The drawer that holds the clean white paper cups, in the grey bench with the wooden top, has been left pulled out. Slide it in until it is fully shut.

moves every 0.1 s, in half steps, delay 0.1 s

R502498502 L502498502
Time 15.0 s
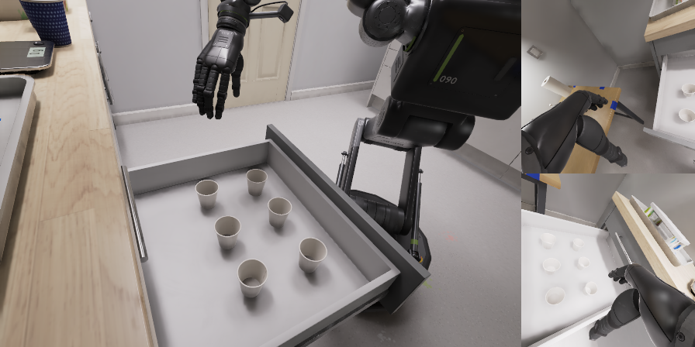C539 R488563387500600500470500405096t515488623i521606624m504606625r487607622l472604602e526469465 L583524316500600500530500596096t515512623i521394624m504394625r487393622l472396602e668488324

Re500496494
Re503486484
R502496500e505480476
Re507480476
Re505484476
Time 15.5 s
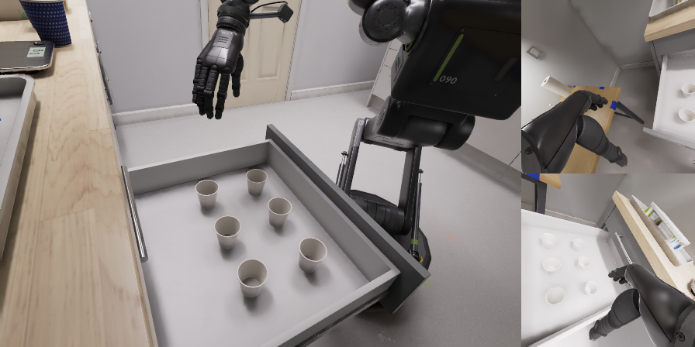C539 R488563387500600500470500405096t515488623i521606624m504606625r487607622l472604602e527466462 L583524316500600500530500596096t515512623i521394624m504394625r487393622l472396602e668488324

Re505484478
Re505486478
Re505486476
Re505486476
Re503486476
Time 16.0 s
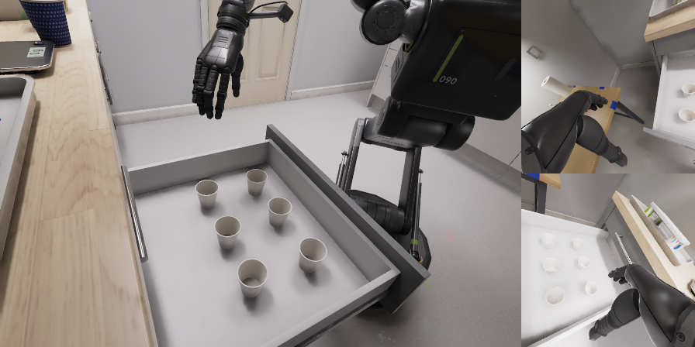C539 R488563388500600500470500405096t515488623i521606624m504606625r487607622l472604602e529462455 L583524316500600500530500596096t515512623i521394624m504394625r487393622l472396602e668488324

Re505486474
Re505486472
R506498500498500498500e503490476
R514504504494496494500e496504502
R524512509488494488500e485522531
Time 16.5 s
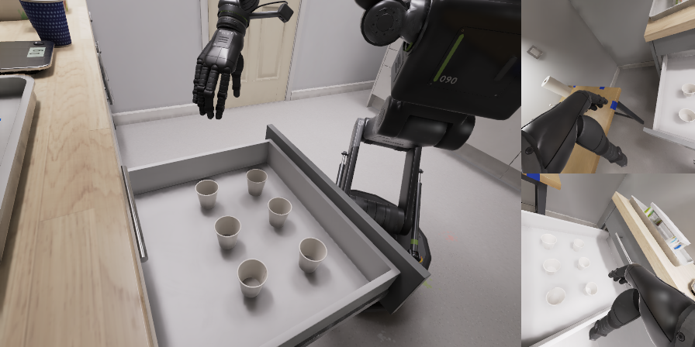C539 R488563387501600500470500405096t515488623i521606624m504606625r487607622l472604602e530458449 L583524316500600500530500596096t515512623i521394624m504394625r487393622l472396602e668488325

R537518515481492483500
R547524518477490479500
R553528520475488477500
R559528524473490475500
R565526528473494477500
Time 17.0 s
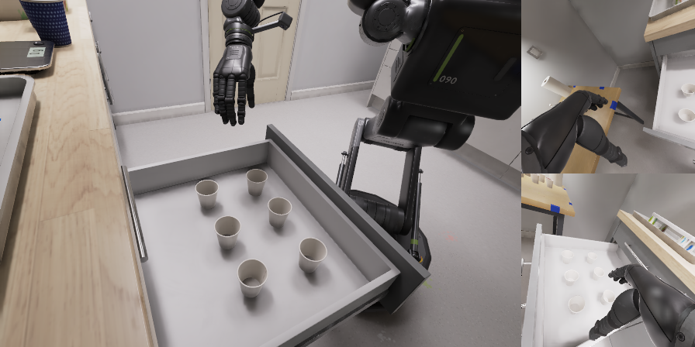C539 R500570391519596482477486404096t515488623i521606624m504606625r487607622l472604602e525468462 L583524316500600500530500596096t515512623i521394624m504394625r487393622l472396602e668488324

R571526534471496479500
R579526537469498483500
R585526541467500485500
R592526543468506487500
R598526543470512491500
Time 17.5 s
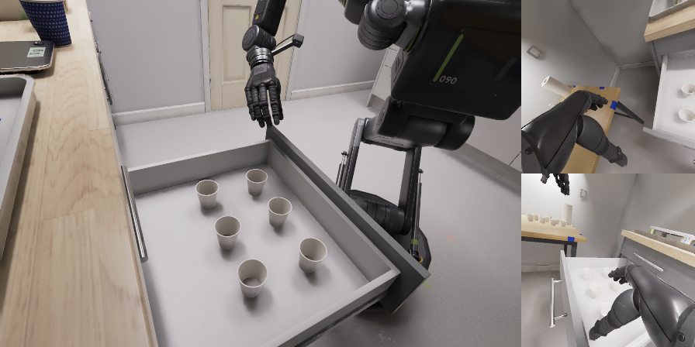C539 R520576400535583456475463410096t515488623i521606624m504606625r487607622l472604602e527484482 L583524316500600500530500596096t515512623i521394624m504394625r487393622l472396602e668488324

R601530540472518495500
R595532535476518497500e540562555
R567526522484514497500e519544529
R536516511494508498500e502524510
R520512505498506498500e498514504
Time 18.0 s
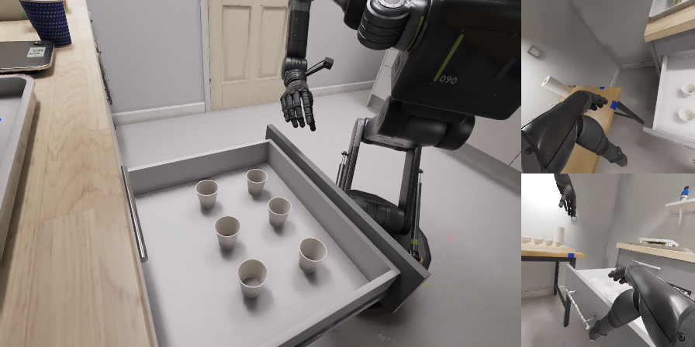C539 R542583407530569434461446425096t515488623i521606624m504606625r487607622l472604602e537500498 L583523317500600500530500596096t515512623i521394624m504394625r487393622l472396602e668488324

R520512503498506498500e498516504
R522504501496502498500e461500475
R524498499494498498500e383482408
R520510503498506500500e341500357
R516522503500512500500e374534378
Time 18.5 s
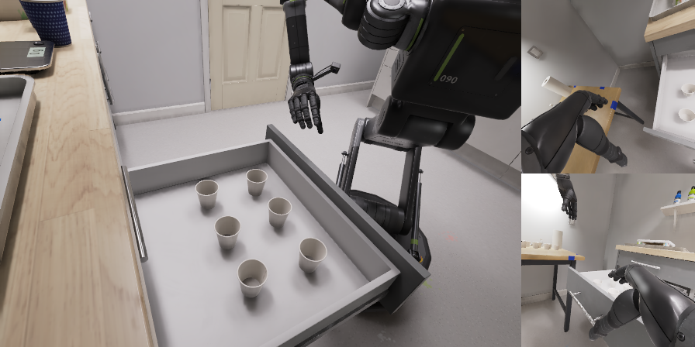C539 R547584407530566431459444428096t515488623i521606624m504606625r487607622l472604602e527500491 L584523317500600500530500596096t515512623i521394624m504394625r487393622l472396602e668488325

R518520503500512500500e427552424
R524518501498512500500e437572426
R532528501498516498500e430612400
R536538497500518496500
R536544495502520496500
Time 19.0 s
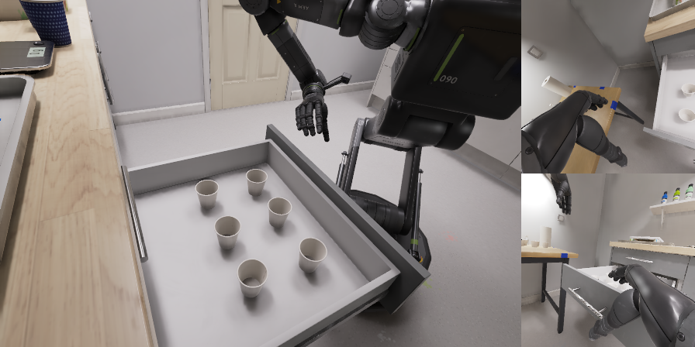C539 R552591408521565427449444435096t515488623i521606624m504606625r487607622l472604602e502517464 L583523317500600500530500596096t515512623i521394624m504394625r487393622l472396602e668488325

R532550489506522496500e495640424
R527554485508524494500e514618455
R519546485506520494500e519582481
R514534488504516496500e516554493
R506516494
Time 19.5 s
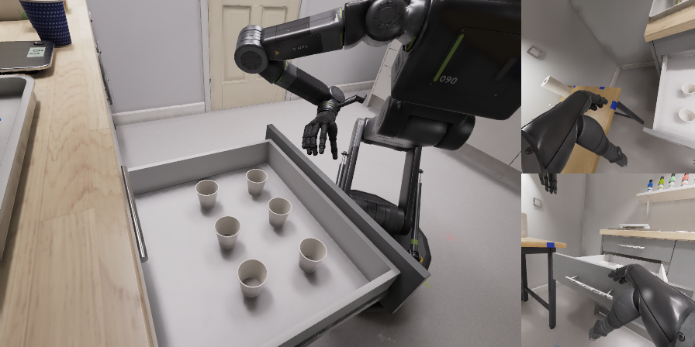C539 R558604405510568427435449443096t515488623i521606624m504606625r487607622l472604602e501550447 L583523316500600500530500596096t515512623i521394624m504394625r487393622l472396602e668488324

R504504498502502498500
R502498500
hold
hold
hold
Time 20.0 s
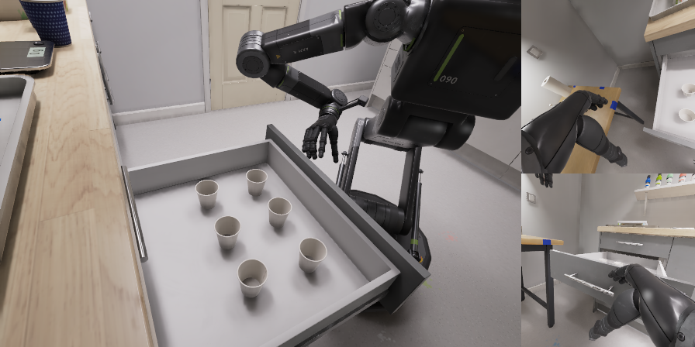C539 R559606404510569428433451444096t515488623i521606624m504606625r487607622l472604602e502553447 L583524316500600500530500596096t515512623i521394624m504394625r487393622l472396602e668488325

R502496500
hold
R502496502
hold
hold
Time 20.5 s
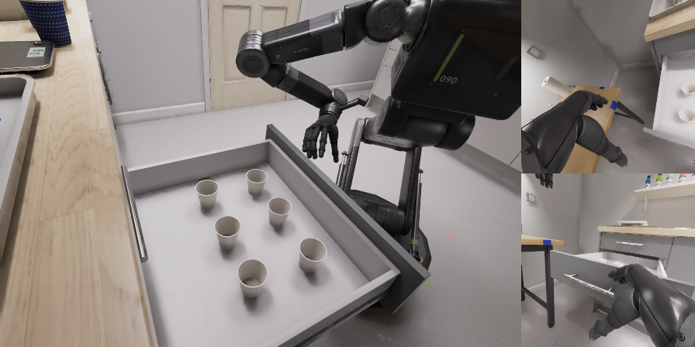C539 R559605404510569428433451444096t515488623i521606624m504606625r487607622l472604602e502553447 L583524316500600500530500596096t515512623i521394624m504394625r487393622l472396602e668488325

R500498498
R488500490500504502500
R473502481500508502500e496482512
R461502473500512502500e495474518
R453500468498514502500e494472514
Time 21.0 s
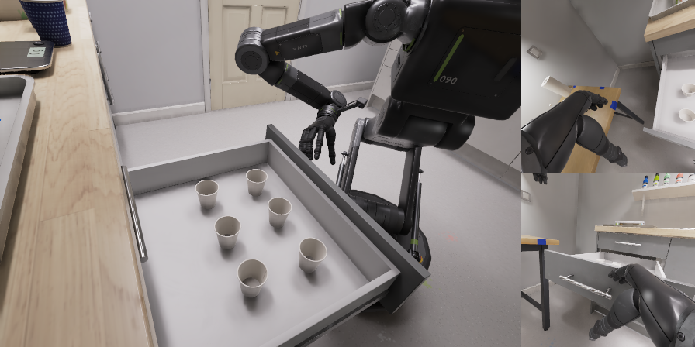C539 R555606401506569428431450447096t515488623i521606624m504606625r487607622l472604602e502551448 L583524316500600500530500596096t515512623i521394624m504394625r487393622l472396602e668488324

R441498460498518502500
R426500451500520502500
R418500445500520502500r498505499l499502499
R414498445500520500500r497506499
R414498445500520500500r497507498 L502498500
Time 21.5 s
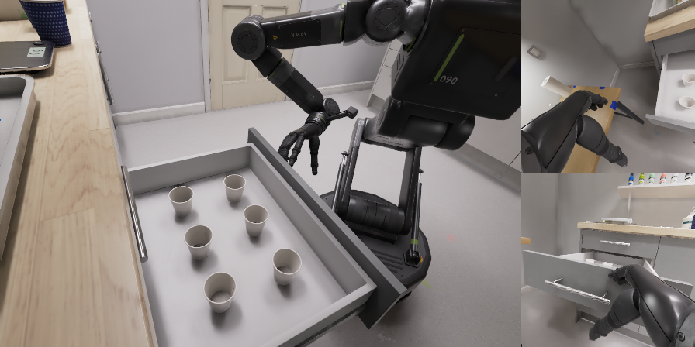C539 R537606389493568427424449459096t515488623i521606624m504606625r489603623l472604602e499543449 L583524316500600500530500596096t515512623i521394624m504394625r487393622l472396602e668488325

R414498445500518500500r497507498
R412496445500516500500r497508498
R410496447500516500500r497508498
R412496449500516502500
R412496449498514502500r497508497
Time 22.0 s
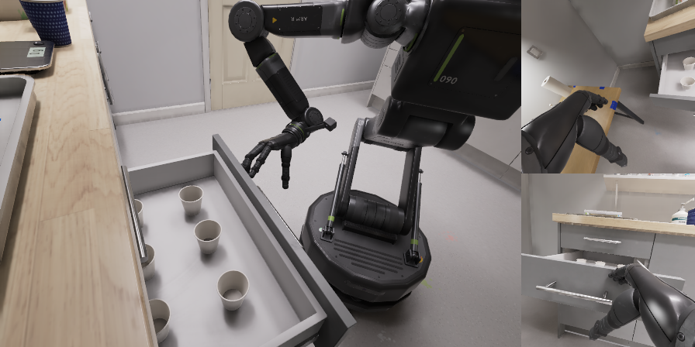C539 R513607375483568429419450471096t515488623i521606624m504606625r488605622l472605602e498535450 L583524316500600500530500596096t515512623i521394624m504394625r487393622l472396602e668488325

R412496449498514500500r498508497
R412496449500512500500r498509497
R410496449500510500500
R410496449500510500500
R410496451500510500500r499508497
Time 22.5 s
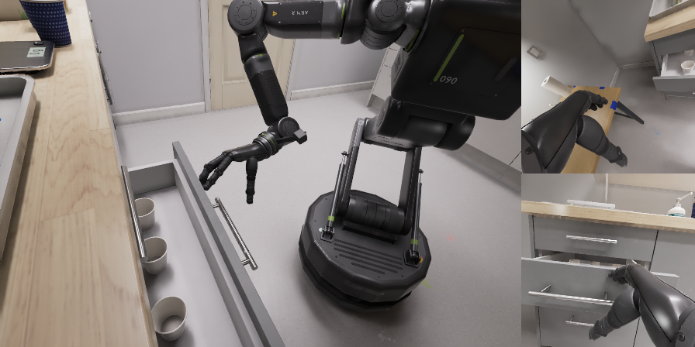C539 R490607361476568430416450480096t515488623i521606624m504606625r487606622l472605602e497533448 L583524316500600500530500596096t515512623i521394624m504394625r487393622l472396602e668488324

R412496453500508502500
R412496453500508502500
R414496453500506500500r500507498e497512470
R420496457500504500500
R431494464500504502500
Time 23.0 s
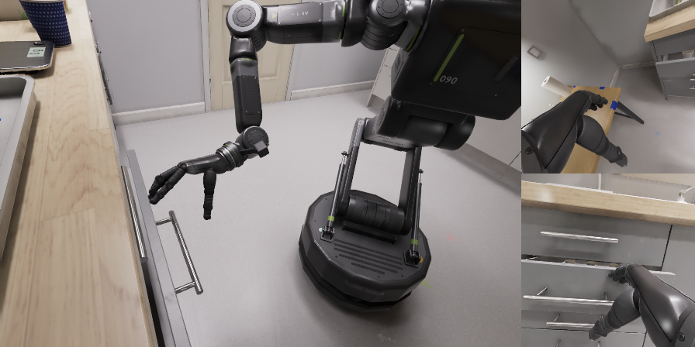C539 R467606348472568432414450486096t515488623i521606624m504606625r487608621l472605602e497536443 L583523316500600500530500596096t515512623i521394624m504394625r487393622l472396602e668488325

R447496472
R461496479r500504499
R476496487r500503499
R486496492500500500500r501498501
R494496496r501496501
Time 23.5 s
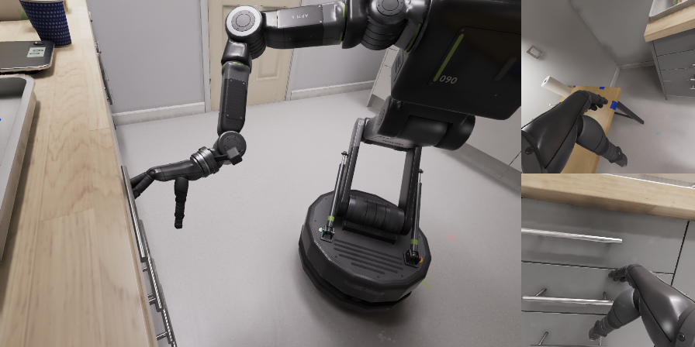C539 R455606342470567432414450488096t515488623i521606624m504606625r487612620l472605602e496538438 L583524316500600500530500596096t515512623i521394624m504394625r487393622l472396602e668488324

Rr501497501
R500502496r500498500
Rr500499500
R506500500
R524500509
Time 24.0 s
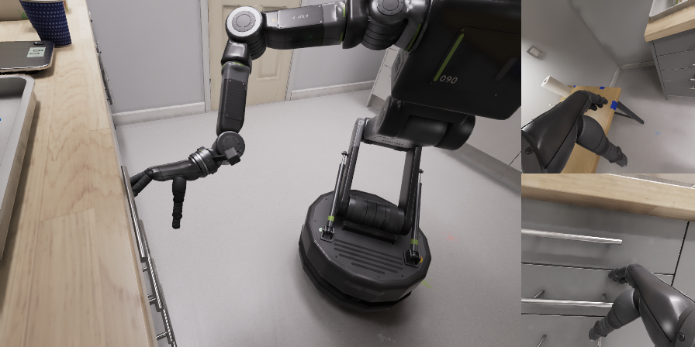C539 R454606341469567432415449488096t515488623i521605624m504605625r488606621l472605602e496539437 L583524316500600500530500596096t515512623i521394624m504394625r487393622l472396602e668488325

R549498522m500502500r500501500
R575492539m500501500
R590486547
R588484545m500499500
R575484537
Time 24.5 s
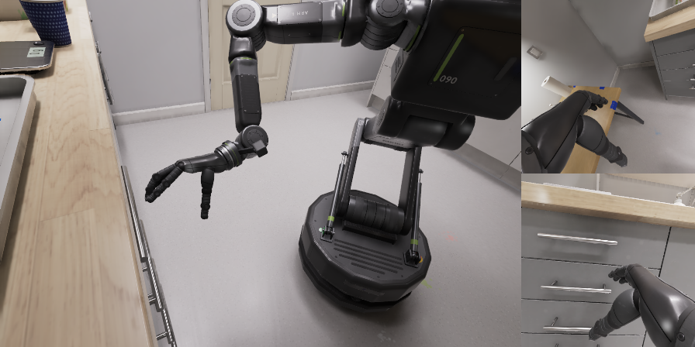C539 R470605349470567433414450488096t515488623i521606624m504607625r488607621l472605602e497535442 L583523316500600500530500596096t515512623i521394624m504394625r487393622l472396602e668488324

R557488528
R539490519
R522494509
hold
hold
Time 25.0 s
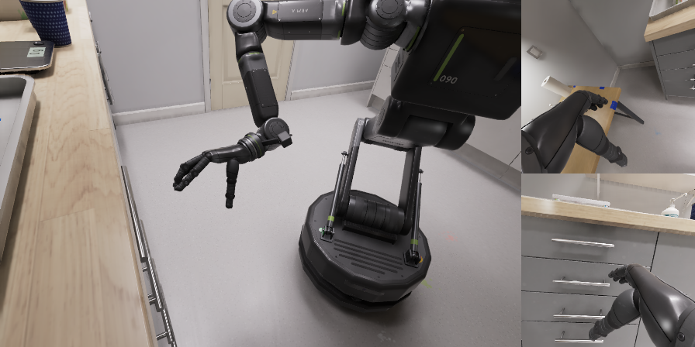C539 R481603355470567433414450488096t515488623i521606624m504606625r488607621l472605602e497533446 L583524316500600500530500596096t515512623i521394624m504394625r487393622l472396602e668488324

R502496502
hold
hold
hold
hold
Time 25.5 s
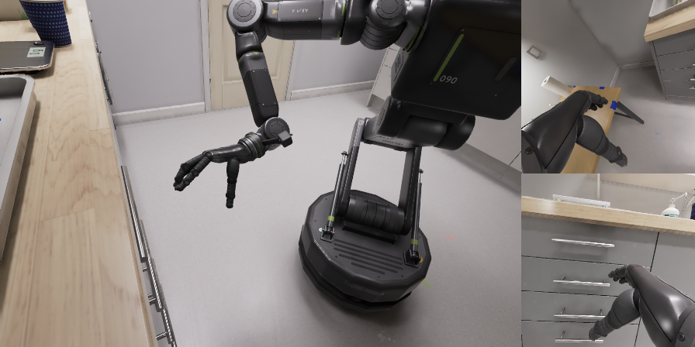C539 R481602355470567432414450488096t515488623i521606624m504606625r488607621l472605602e497533446 L583524316500600500530500596096t515512623i521394624m504394625r487393622l472396602e668488325

hold
hold
hold
hold
hold
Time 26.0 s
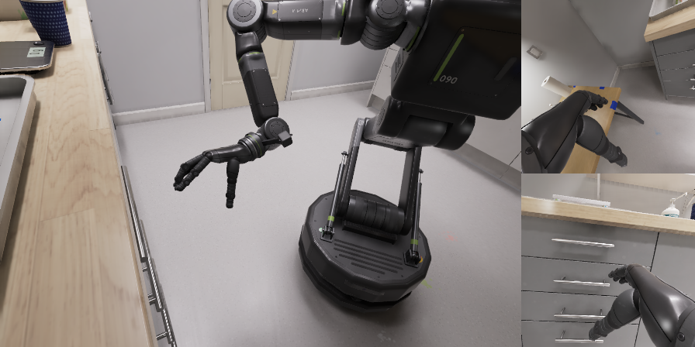C539 R481603355470568432414450488096t515488623i521606624m504606625r488607621l472605602e497533446 L583524316500600500530500596096t515512623i521394624m504394625r487393622l472396602e668488324

hold
hold
hold
hold
hold
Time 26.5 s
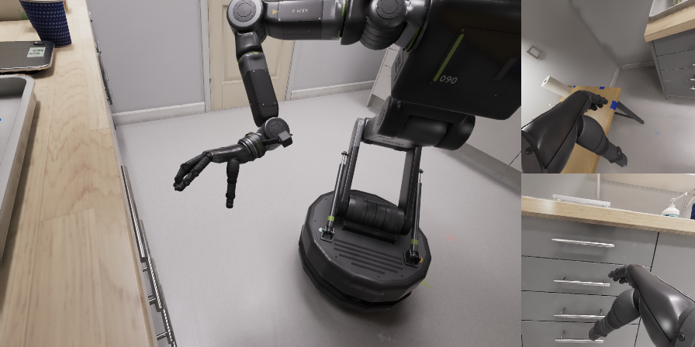C539 R481603355470568432414450488096t515488623i521606624m504606625r488607621l472605602e497533446 L583524316500600500530500596096t515512623i521394624m504394625r487393622l472396602e668488324

done
